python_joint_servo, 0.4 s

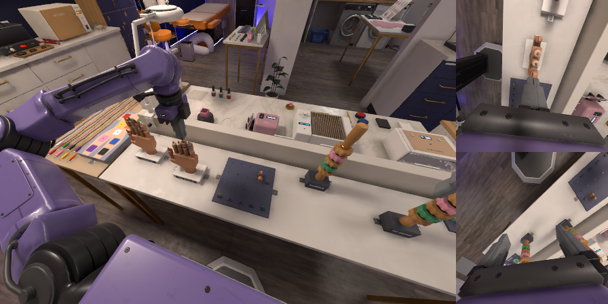R joints 168 69 57 117 66 155 -167, 320 -299 395, 0 0 -100, 50 87 0, 94. L joints 128 70 72 113 -27 -126 0, 435 305 256, 0 0 -100, 100 4 0, 0. Torso joints 686. Base. Camera 123 26 618, 61 22 -76, 34 -94 0
right.servo_j([2.933, 1.208, 0.997, 2.036, 1.150, 2.705, -2.910])
right.gripper.move(0.094)
left.servo_j([2.227, 1.216, 1.253, 1.971, -0.473, -2.194, -0.007])
left.gripper.move(0.000)
torso.move(0.686)
base.move(0.000, 0.000, 0.000)

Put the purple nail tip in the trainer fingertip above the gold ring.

left.servo_j([2.217, 1.221, 1.251, 1.978, -0.491, -2.182, -0.013])
